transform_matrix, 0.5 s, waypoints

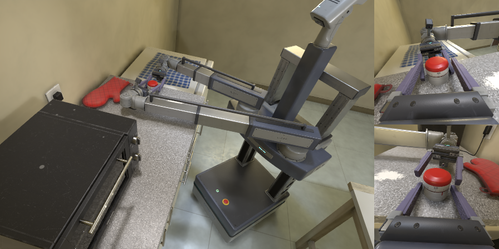R 493 -542 927, 70 66 -29, 69 -73 0, 74. L 497 -538 964, -84 -52 -14, -53 85 1, 77. Camera 965 468 1722, -44 -57 -69, -85 52 11
right matrix: 0.211 0.686 0.696 0.493 0.199 -0.727 0.657 -0.542 0.957 0.000 -0.290 0.927; gripper: 0.074
left matrix: -0.114 -0.530 -0.841 0.497 -0.077 0.848 -0.524 -0.538 0.990 0.005 -0.137 0.964; gripper: 0.077

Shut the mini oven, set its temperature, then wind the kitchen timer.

right matrix: 0.210 0.682 0.701 0.485 0.194 -0.732 0.654 -0.549 0.958 -0.002 -0.286 0.929; gripper: 0.077
left matrix: -0.114 -0.531 -0.839 0.505 -0.078 0.847 -0.526 -0.533 0.990 0.006 -0.138 0.965
